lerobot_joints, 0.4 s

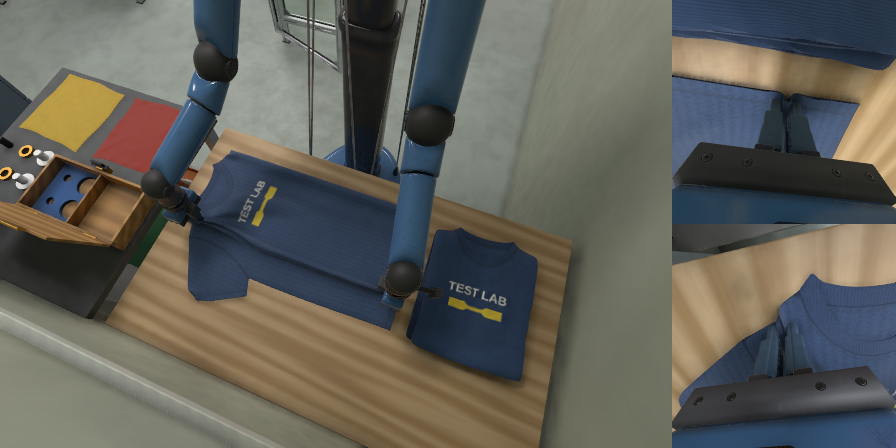R joints 12 22 49 0 -72 -101, 530 -311 815, 0 0 -100, -100 1 0, 10. L joints 12 23 49 0 -71 -102, 534 308 815, 0 0 -100, 100 -1 0, 11. Torso joints 831. Base. Camera 731 264 1759, -33 -17 -93, -37 93 -4
{"right_j1.pos": 11.9, "right_j2.pos": 22.2, "right_j3.pos": 49.4, "right_j4.pos": 0.1, "right_j5.pos": -71.6, "right_j6.pos": -101.3, "right_grip.pos": 11, "left_j1.pos": 11.5, "left_j2.pos": 22.7, "left_j3.pos": 48.5, "left_j4.pos": 0.0, "left_j5.pos": -71.1, "left_j6.pos": -102.2, "left_grip.pos": 12, "t1.pos": 831.0, "forward.pos": 0.0, "left.pos": 0.0, "turn_left.pos": 0.0}

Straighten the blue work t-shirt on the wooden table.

{"right_j1.pos": 11.8, "right_j2.pos": 22.3, "right_j3.pos": 49.0, "right_j4.pos": 0.1, "right_j5.pos": -71.3, "right_j6.pos": -101.2, "right_grip.pos": 0, "left_j1.pos": 11.5, "left_j2.pos": 23.0, "left_j3.pos": 47.7, "left_j4.pos": 0.0, "left_j5.pos": -70.6, "left_j6.pos": -102.2, "left_grip.pos": 9, "t1.pos": 830.7, "forward.pos": -0.1, "left.pos": 0.1, "turn_left.pos": 0.0}
